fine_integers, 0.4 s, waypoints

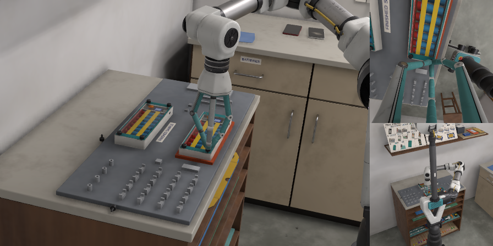R 449 -128 63, 1 0 -100, -97 26 -1, 0, tips 0 -4 199, 5 4 199, -5 4 200. Base. Camera 109 1169 757, 27 -86 -43, -94 -33 7
44873,-12791,6274,-19039,24882,-9,0,0,-432,19944,529,370,19911,-513,391,19992,0,0,0

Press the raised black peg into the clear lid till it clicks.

44848,-12926,5281,-19081,24928,31,0,0,465,19669,-365,-237,19550,489,-306,19594,-10,-17,0
